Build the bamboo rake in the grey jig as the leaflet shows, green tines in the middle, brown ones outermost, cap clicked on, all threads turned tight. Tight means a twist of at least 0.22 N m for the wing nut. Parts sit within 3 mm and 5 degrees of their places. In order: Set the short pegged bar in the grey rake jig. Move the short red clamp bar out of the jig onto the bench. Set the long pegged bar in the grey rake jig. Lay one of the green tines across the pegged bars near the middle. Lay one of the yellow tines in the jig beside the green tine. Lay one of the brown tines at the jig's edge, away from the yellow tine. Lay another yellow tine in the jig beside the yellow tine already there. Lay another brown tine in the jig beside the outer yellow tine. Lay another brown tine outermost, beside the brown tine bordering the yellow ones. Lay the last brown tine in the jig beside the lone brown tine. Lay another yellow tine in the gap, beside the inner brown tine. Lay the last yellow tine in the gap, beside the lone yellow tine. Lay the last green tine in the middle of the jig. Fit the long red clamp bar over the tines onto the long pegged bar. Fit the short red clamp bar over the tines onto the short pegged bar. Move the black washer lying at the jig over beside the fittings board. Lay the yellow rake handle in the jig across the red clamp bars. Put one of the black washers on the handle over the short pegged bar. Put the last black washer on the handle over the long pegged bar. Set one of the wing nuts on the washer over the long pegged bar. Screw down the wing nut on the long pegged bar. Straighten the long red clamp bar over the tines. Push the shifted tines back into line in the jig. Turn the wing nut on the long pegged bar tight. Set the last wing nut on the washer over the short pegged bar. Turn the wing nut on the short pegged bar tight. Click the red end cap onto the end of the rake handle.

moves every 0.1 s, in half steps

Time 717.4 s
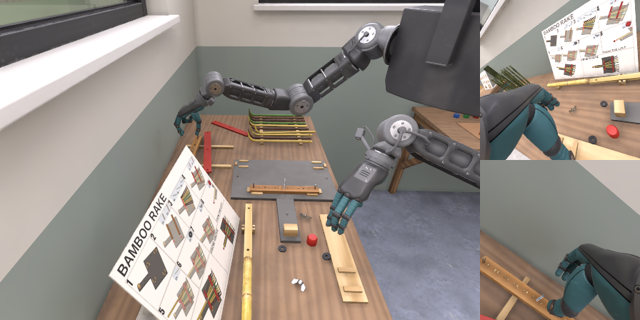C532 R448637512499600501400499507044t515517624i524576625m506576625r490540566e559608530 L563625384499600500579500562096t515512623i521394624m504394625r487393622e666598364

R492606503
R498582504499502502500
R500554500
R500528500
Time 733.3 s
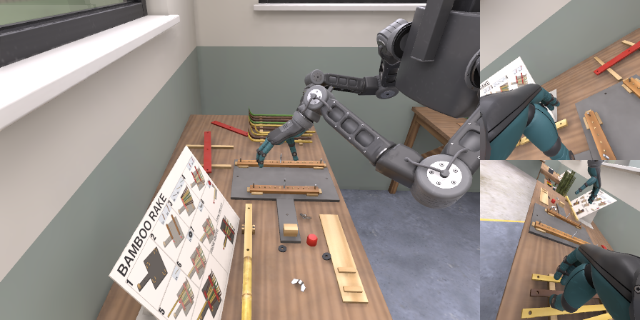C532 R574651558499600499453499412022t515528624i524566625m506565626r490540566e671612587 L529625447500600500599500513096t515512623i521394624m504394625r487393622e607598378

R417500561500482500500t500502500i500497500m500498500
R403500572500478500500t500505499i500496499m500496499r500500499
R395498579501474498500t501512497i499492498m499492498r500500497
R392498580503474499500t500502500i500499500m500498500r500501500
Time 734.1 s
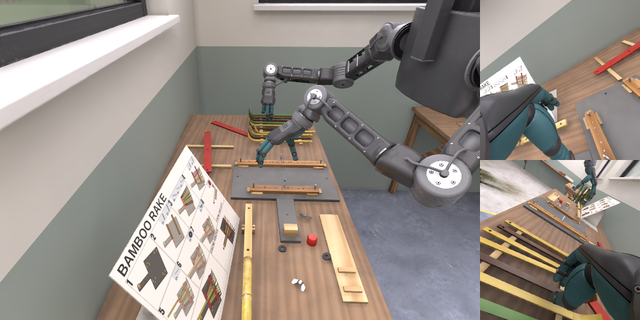C532 R534651588500600499484499401017t515531624i524563625m506563625r490540566e621603599 L529625447500600500599500513096t515512623i521394624m504394625r487393622e607598378

R421512558502482501500e387454476
R433520553502486501500e393456463
R454526533502490501500
R479530514
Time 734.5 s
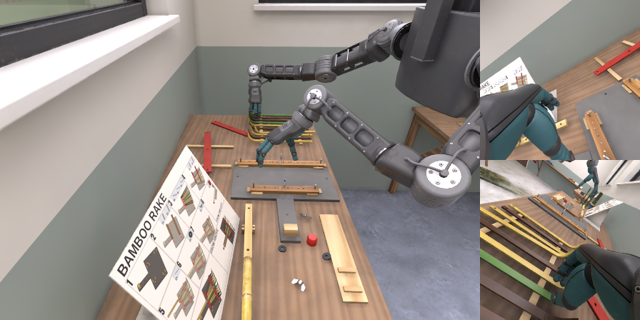C532 R521654599500600499495499400017t515531625i524563625m506563625r490540566e600594593 L529625447500600500599500513096t515512623i521394624m504394625r487393622e607598378

R496526503
hold
hold
hold
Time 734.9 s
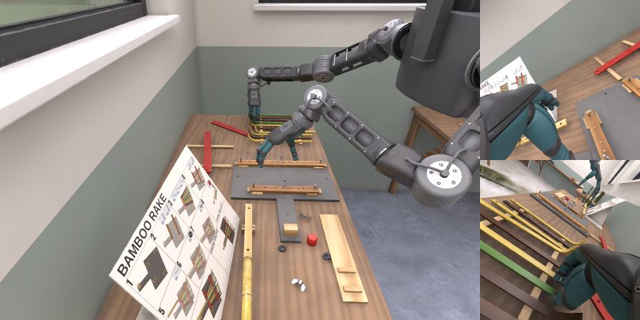C532 R520658599500600500495500400017t515531625i524563625m506563625r490540566e598594591 L529625447500600500599500513096t515512623i521394624m504394625r487393622e607598378

hold
R500510500
R500520500
R498526499
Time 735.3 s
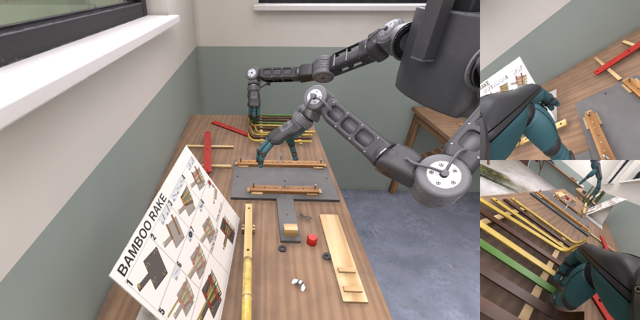C532 R520659599500600500495500400017t515531625i524563625m506563625r490540566e597594591 L529625447500600500599500513096t515512623i521394624m504394625r487393622e607598378

R498526499t500506500i500495500m500495500
hold
R500506500t500506500i500494500m500495500
Rt500502499i500499499m500499499
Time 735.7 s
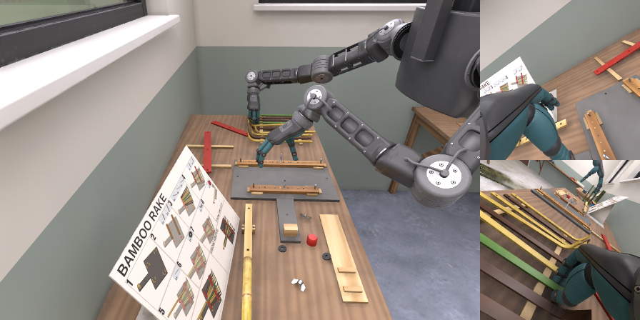C532 R520663599500600500495500400010t515534625i524559626m506559626r490540566e596594589 L529625447500600500599500513096t515512623i521394624m504394625r487393622e607598378

Rt501508497i499496498m500497498r500500499
Rt502514495i499494497m500494497r500500497
Rt502517494i499492497m500493497
Rr500500497
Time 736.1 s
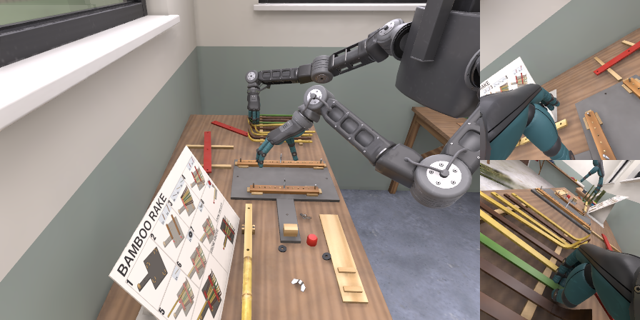C532 R520663599500600500495500400008t515535624i524559625m507559625r490540563e596594589 L529625447500600500599500513096t515512623i521394624m504394625r487393622e607598378

Rm499493497r500500497
hold
R500498500r500500497
R500488500
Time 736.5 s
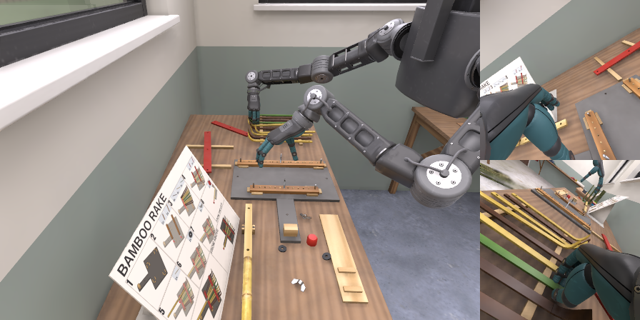C532 R520663599500600500495500400008t515536624i524559625m506559625r490540560e596594589 L529625447500600500599500513096t515512623i521394624m504394625r487393622e607598378

R500476500t502515495r500501497
R500460500
R500448496500502500500
R503436481500512500500r500501499
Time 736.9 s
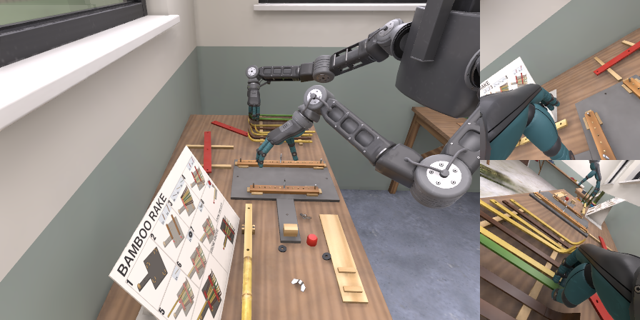C532 R520655599500600500495500400008t515536624i524559625m506559625r490541557e599594592 L529625447500600500599500513096t515512623i521394624m504394625r487393622e607598378

R507434461500522500500
R516452429500538500500
R520472403500552500500r500501499
R527486381500564500500
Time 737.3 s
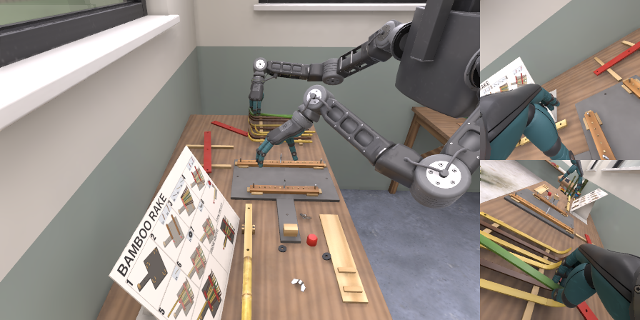C532 R522645586500600501470501405008t515536624i524559625m506559625r490542556e614600597 L529625447500600501599500513096t515512623i521394624m504394625r487393622e607598378

R527486372499570502500
R528484366499574502500
R526480365499574502500
R525482362499574502500e536548460
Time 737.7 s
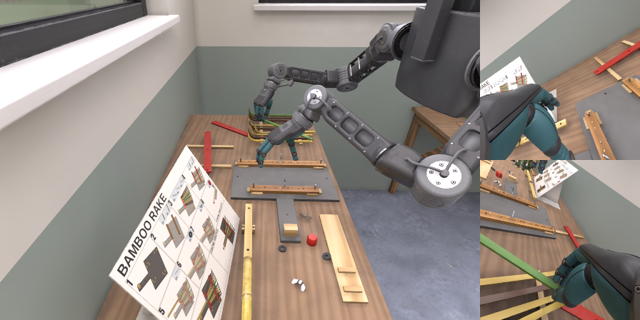C532 R528642560500600503427502431008t515536624i524559625m506559625r490543556e629608596 L529625447500600500599500513096t515512623i521394624m504394625r487393622e607598378

R527482363499574502500e517560435
R525482367499574502500
R524484373499572502500
R519492388501564503500
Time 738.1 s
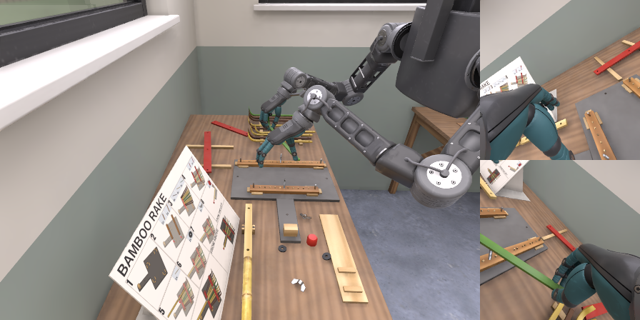C532 R533639532500600503403501476008t515536624i524559625m506559625r490543556e630620580 L529625447500600500599500513096t515512623i521394624m504394625r487393622e607598378

R517506405501554503500
R511532438501536503500
R506556470500520500500
R504556493
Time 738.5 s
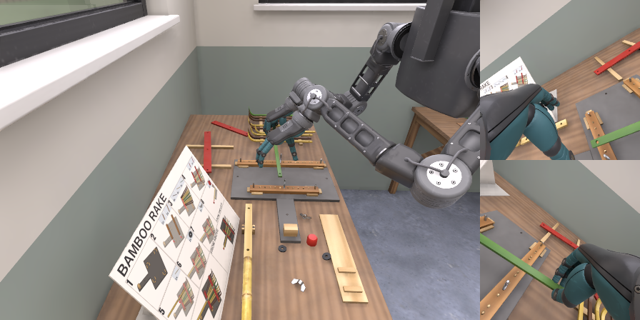C532 R535645518499600503400499504008t515536624i524559625m506559625r490543556e630627566 L529625447500600500599500513096t515512623i521394624m504394625r487393622e607598378

R500538500500502500500
R500518500
R500508500
hold
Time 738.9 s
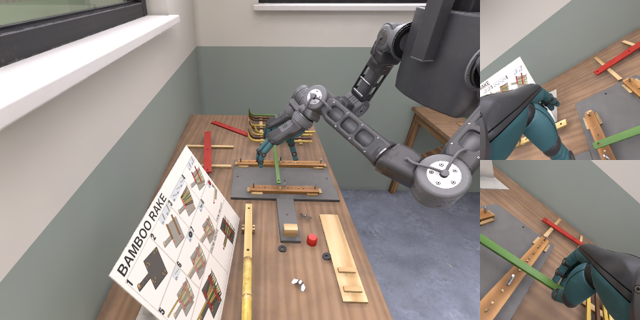C532 R535650518500600503400499505008t515536624i524559625m506559625r490543556e632627566 L529625447500600500599500513096t515512623i521394624m504394625r487393622e607598378

hold
hold
hold
R497506501503498499500
R496512500504494497500
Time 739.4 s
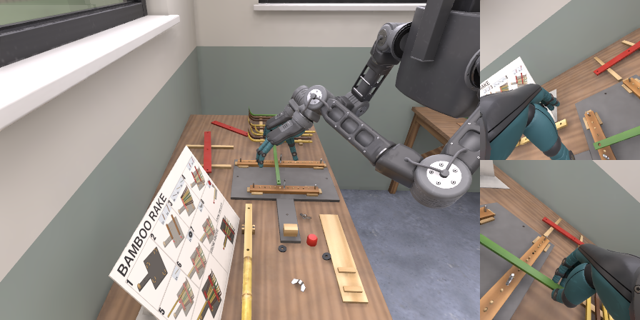C532 R535651518500600504400500504008t515536624i524559625m506559625r490543556e632627566 L529625447500600500599500513096t515512623i521394624m504394625r487393622e607598378

R496518500504494497500
R496522500503494499500
R498524499
R500520500
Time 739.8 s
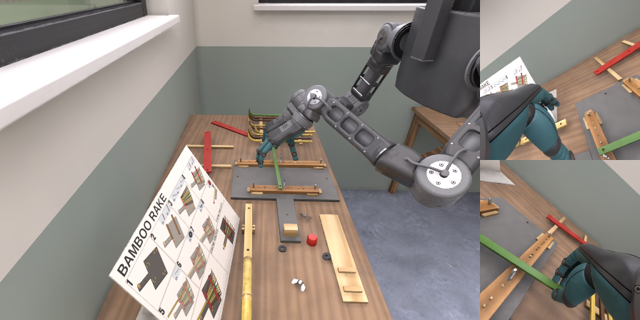C532 R534655518501600506400501500008t515536624i524559625m506559625r490543556e631627566 L529625447500600500599500513096t515512623i521394624m504394625r487393622e607598378

R500512500
hold
hold
hold
R500506500498500499500
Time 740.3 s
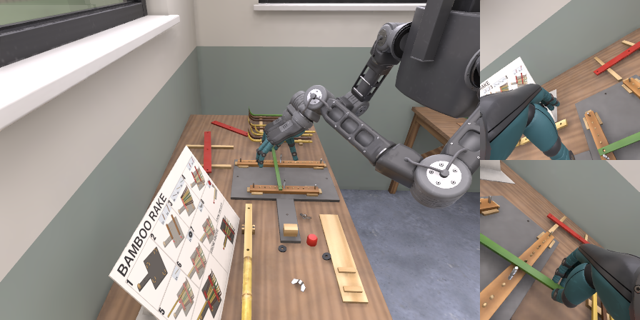C532 R534656518501600505400501500008t515536624i524559625m506559625r490543556e632627566 L529625447500600500599500513096t515512623i521394624m504394625r487393622e607598378

R500510500496500498500
R501514503496500498500
R499514502496500498500t501512496i498494498m500495498
Rt500504499i499498499m500498499
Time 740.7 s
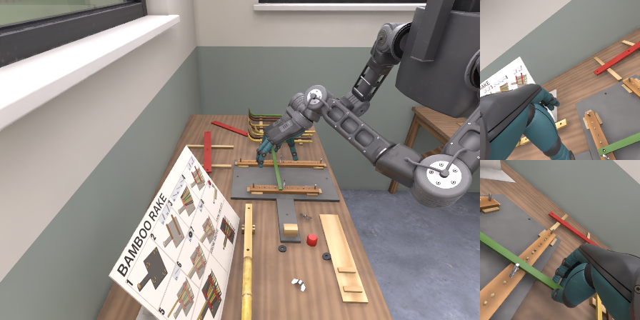C532 R534659518502600503400502500008t515535624i524559625m506559625r490543556e633627567 L529625447500600500599500513096t515512623i521394624m504394625r487393622e607598378

R497502501498500499500t500499500i500501500m500501500
Rt500497500i501503500m500503500
R500500500
hold
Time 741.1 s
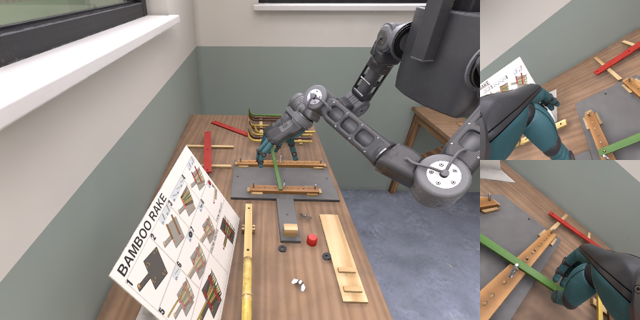C532 R534659518502600502400502500014t515532624i524562625m506562625r490543556e632627567 L529625447500600500599500513096t515512623i521394624m504394625r487393622e607598378

Rt500499500r500499502
Rt500499500r500499505
R500498500i499501500m500501500r500499505
R500492500t500499500r500499506
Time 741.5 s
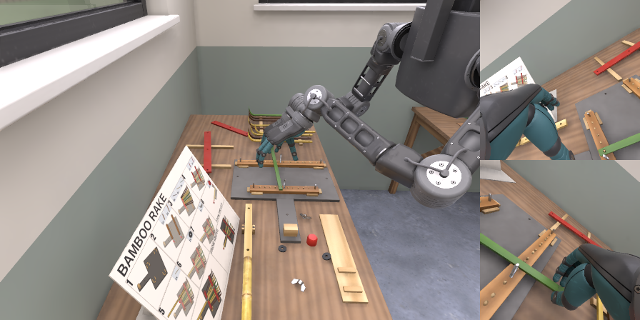C532 R534659518502600502400502500016t515532624i524562625m506563625r490542561e633627567 L529625447500600500599500513096t515512623i521394624m504394625r487393622e607598378

R500486500r500499505
R500484500r500499504
R500484500
hold
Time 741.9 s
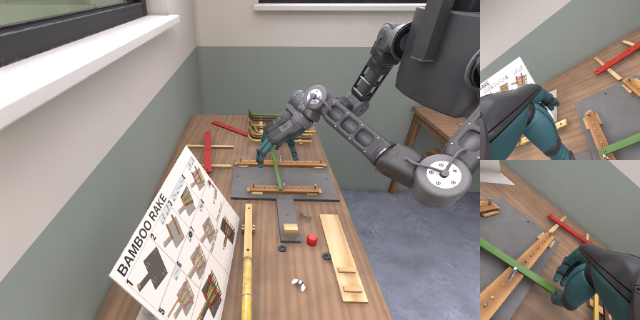C532 R534656518502600502400502500017t515531624i524563625m506563625r490540565e632627567 L529625447500600500599500513096t515512623i521394624m504394625r487393622e607598378

R500496500r500500501
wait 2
R499488502
R499476502500498500500
R495456506500492500500
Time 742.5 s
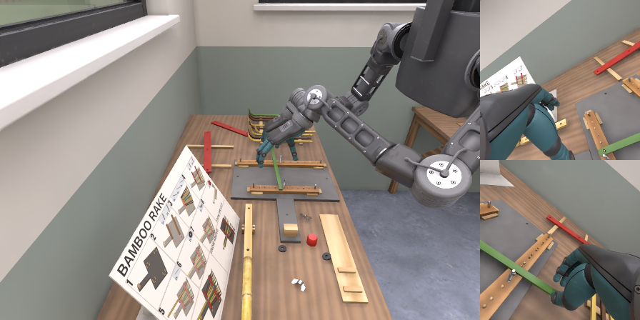C532 R534653518502600502400502500017t515531624i524563625m506563625r490540566e631627567 L529625447500600500599500513096t515512623i521394624m504394625r487393622e607598378

R493446514500482500500
R486446527500464500500
R481458537498450499500
R477476545498438499500
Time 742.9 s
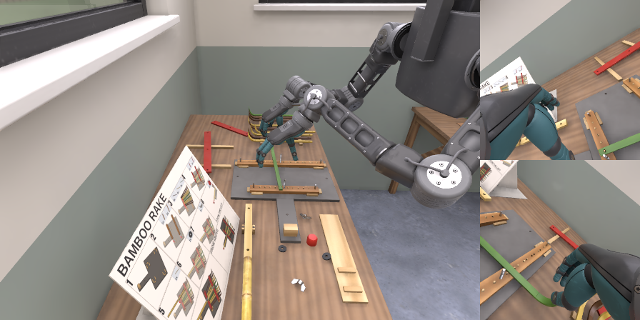C532 R532643523502600503403502477017t515531624i524563625m506563625r490540566e627623575 L529625447500600500599500513096t515512623i521394624m504394625r487393622e607598378

R473490549498432499500
R472498551498430499500
R472498551497430501500
R474498552496430500500
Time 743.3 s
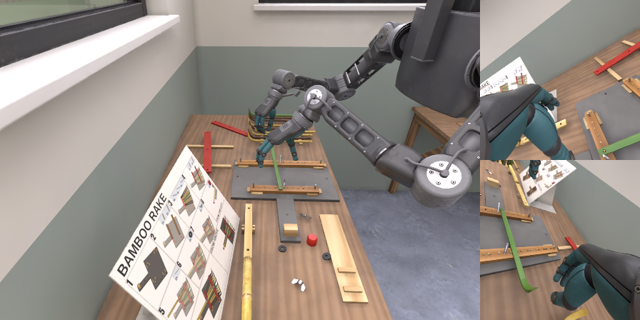C532 R526642533501600503425502434017t515531624i524563625m506563625r490540566e621613588 L529625447500600501599500513096t515512623i521394624m504394625r487393622e607598378

R475498550496428500500
R473502549497428501500
R473508549497430501500
R476524544498436499500
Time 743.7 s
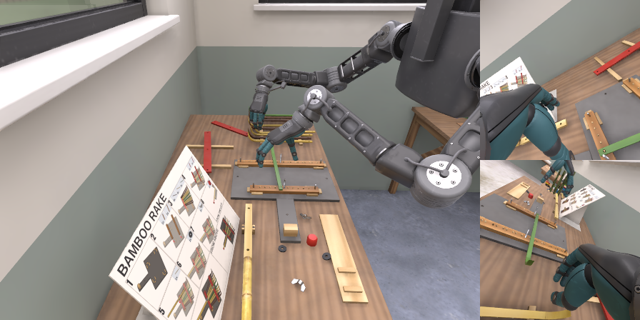C532 R521642544500600500466500406017t515531624i524563625m506563625r490540566e611606590 L529625447500600500599500513096t515512623i521394624m504394625r487393622e607598378

R479542537500444500500
R488560523500462500500
R495566513500480500500
R499556506
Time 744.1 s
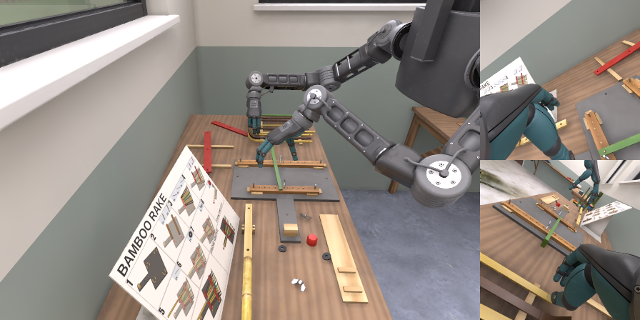C532 R518653549500600499494499400017t515531624i524563625m506563625r490540566e603604586 L529625447500600500599500513096t515512623i521394624m504394625r487393622e607598378

R499536502502498501500
R497516501
hold
R500500500
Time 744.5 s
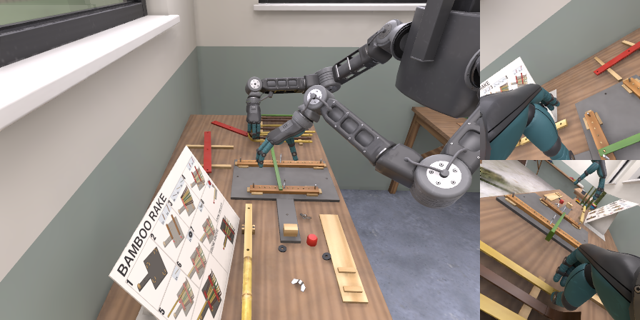C532 R518657550500600500495500400017t515531624i524563625m506563625r490540566e603605584 L529625447500600500599500513096t515512623i521394624m504394625r487393622e607598378

hold
R503502499
R501510498
R503520499
R501526498
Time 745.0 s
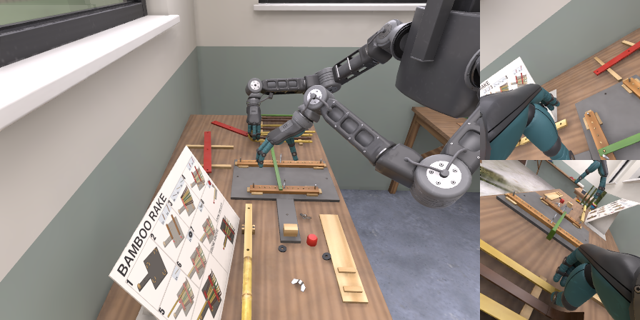C532 R518659549500600500495500400017t515531624i524563625m506563625r490540566e603606584 L529625447500600500599500513096t515512623i521394624m504394625r487393622e607598378

R500526500t500504500i500496500m500495500
R500516500
Rt500504500i500496500m500495500
Rt500499500i500496500m499500500
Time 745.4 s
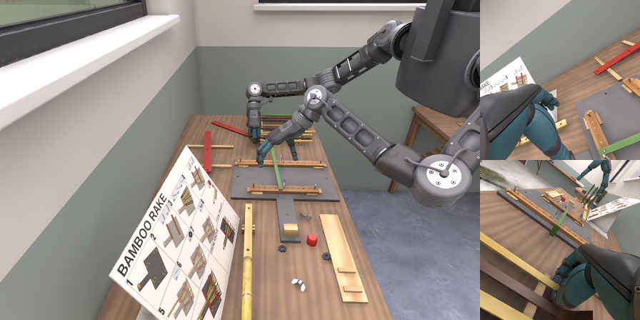C532 R518663549500600500495500400011t515533625i524559625m507559626r490540566e603607583 L529625447500600500599500513096t515512623i521394624m504394625r487393622e607598378

Rt501503499i500499500m500498499
Rt501509497i499497499m500496498r500500498
Rt502515495i499495498m500493497r500500497
Rt501516495i499494498m499493497r500500497
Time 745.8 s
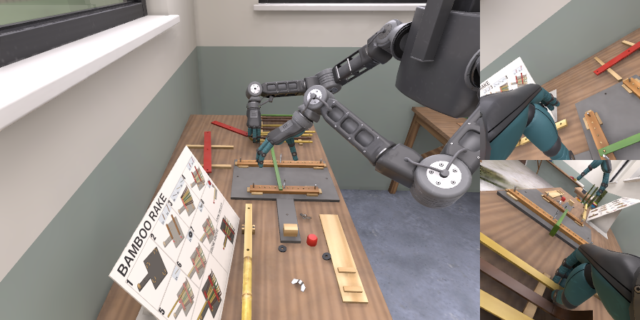C532 R518663549500600500495500400009t515535624i523559625m507558625r490540564e603607583 L529625447500600500599500513096t515512623i521394624m504394625r487393622e607598378

Ri499493497r500500497
Rm499492497r500500497
Rr500500497
Rr500500497
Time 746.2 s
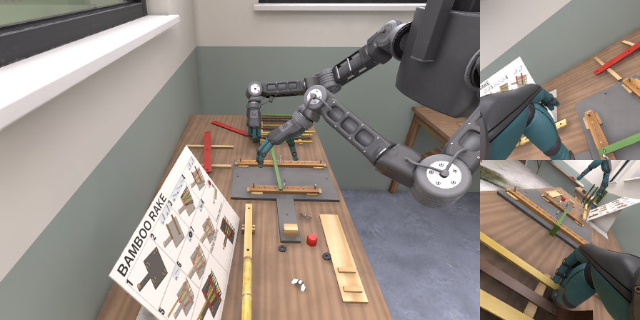C532 R518663549500600500495500400008t515535624i524558625m506558625r490540561e603607583 L529625447500600500599500513096t515512623i521394624m504394625r487393622e607598378

hold
R500490500m500493497r500501497
R500476500
R500460500
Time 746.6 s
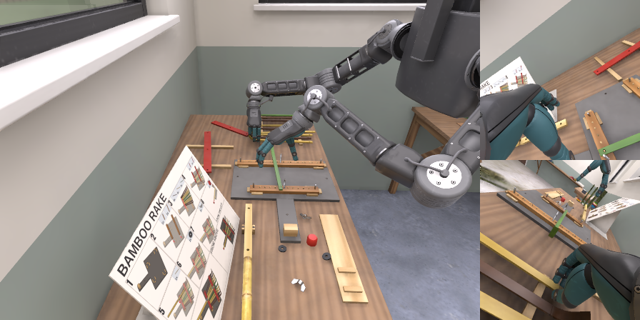C532 R518661549500600500495500400008t515535624i524558625m506558625r490541557e603606584 L529625447500600500599500513096t515512623i521394624m504394625r487393622e607598378

R500448500r500501499
R498426499
R499408497500504500500
R503408486500522500500
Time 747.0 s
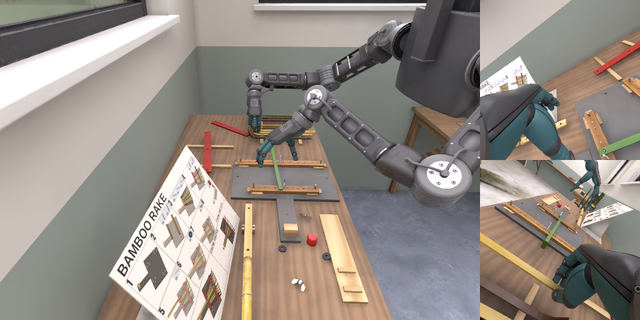C532 R518646549500600500494500400008t515535624i524558625m506558625r490542556e603603587 L529625447500600500599500513096t515512623i521394624m504394625r487393622e607598378

R509430469500542500500
R515462454500558500500
R517486446499568502500e549528505
R515498445499572502500e549534496
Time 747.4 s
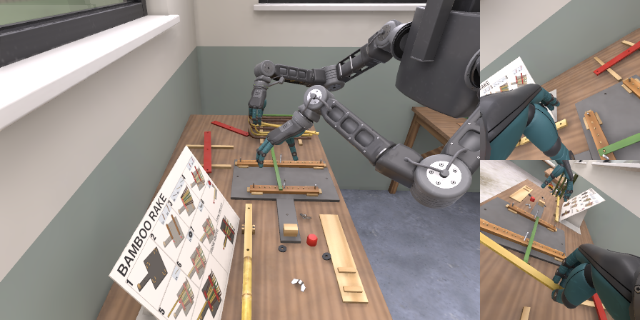C532 R520637541499600501458501409008t515535624i524558625m506558625r490542556e611605591 L529625447500600501599500513096t515512623i521394624m504394625r487393622e607598378

R515502445499574502500
R516502443500574500500
R516500443500574500500
R516500443499574502500
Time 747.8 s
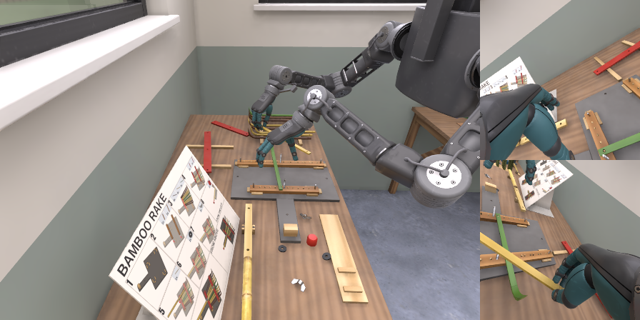C532 R523637530499600502418501442008t515535624i524558625m506558625r490542556e618612586 L529625447500600500599500513096t515512623i521394624m504394625r487393622e607598378

R514502446501572503500e510548436
R512512450502566501500
R510524458502558501500
R506544474501538503500
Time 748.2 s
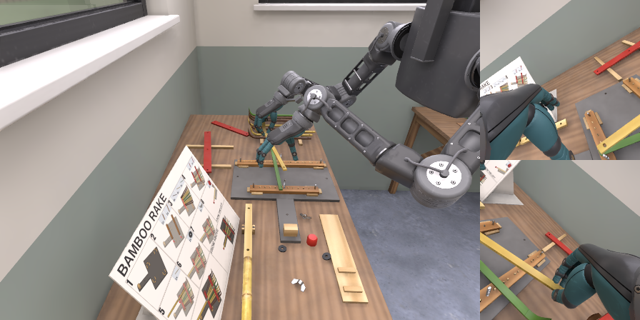C532 R526639519499600503401500486008t515535624i524558625m506558625r490542556e619621573 L529625447500600500599500513096t515512623i521394624m504394625r487393622e607598378

R504560488500518500500
R501554498
R500536500
hold
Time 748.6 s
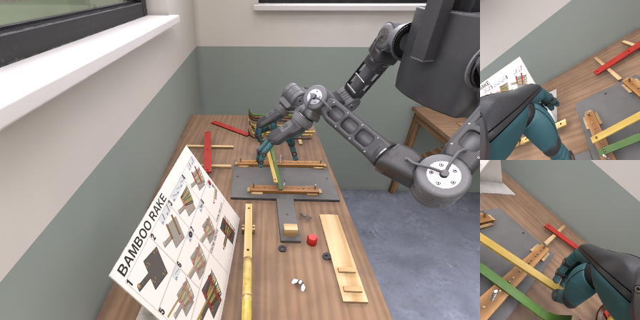C532 R526649518500600503400500494008t515535624i524558625m506558625r490542556e622624570 L529625447500600500599500513096t515512623i521394624m504394625r487393622e607598378

hold
R499500502
hold
hold
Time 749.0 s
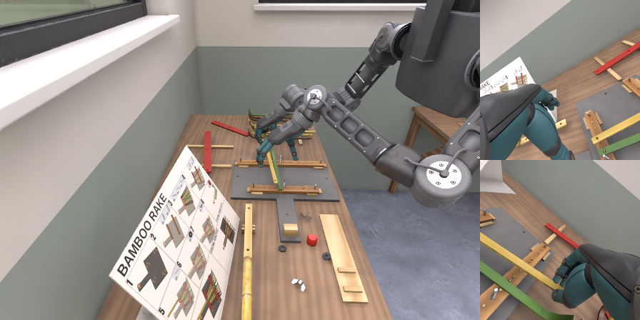C532 R526650518499600503400500494008t515535624i524558625m506558625r490542556e623624570 L529625447500600500599500513096t515512623i521394624m504394625r487393622e607598378

hold
R498508499502500501500
R496516498504500500500
R497522496
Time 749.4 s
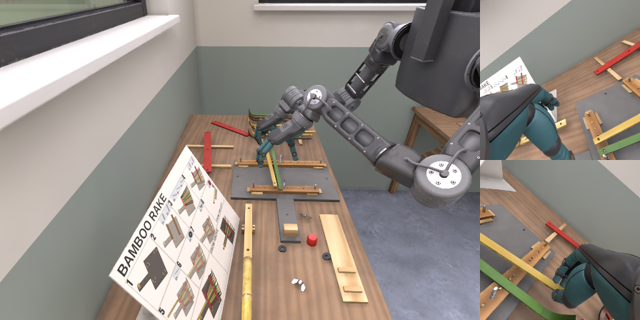C532 R526652518500600505400500494008t515535624i524558625m506558625r490542556e623624570 L529625447500600500599500513096t515512623i521394624m504394625r487393622e607598378

R499520497503498499500
R500520500
R499518502
R500510500
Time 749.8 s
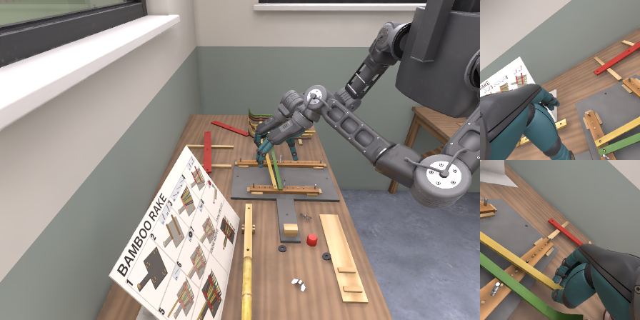C532 R526656518500600506400500493008t515535624i524558625m506558625r490542556e623624569 L529625447500600500599500513096t515512623i521394624m504394625r487393622e607598378

hold
hold
hold
R500506500498500499500
R500510500496500498500
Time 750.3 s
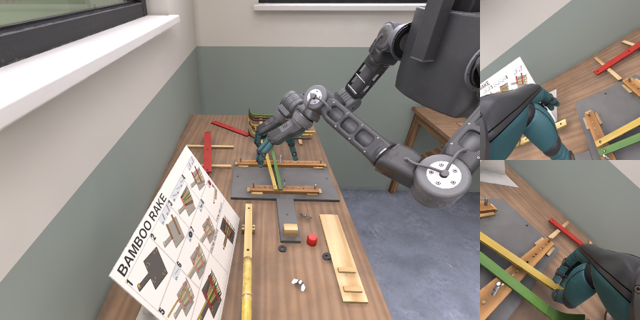C532 R526657518500600505400500493008t515535624i524558625m506558625r490542556e623624569 L529625447500600500599500513096t515512623i521394624m504394625r487393622e607598378

R499514502495500497500
R499512502t501511497i499495499m500494497r500501500
R500508500497500501500t500504499i500498499m500498499r500501500
Rt500499500i500501500m500501500r500499500
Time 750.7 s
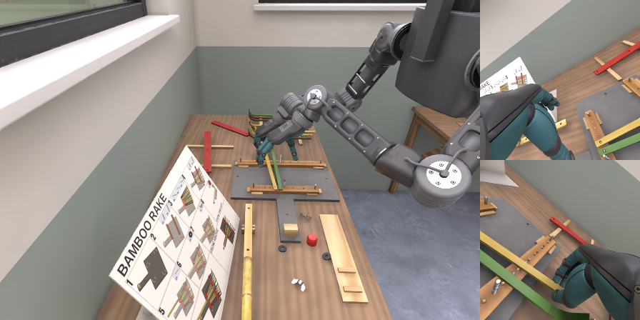C532 R526659518501600502400501493010t515534624i524559625m506559625r490543556e624624569 L529625447500600500599500513096t515512623i521394624m504394625r487393622e607598378

Rt500497500i500503500m500503500r500499500
R498500499
hold
Rm500502500r500499503
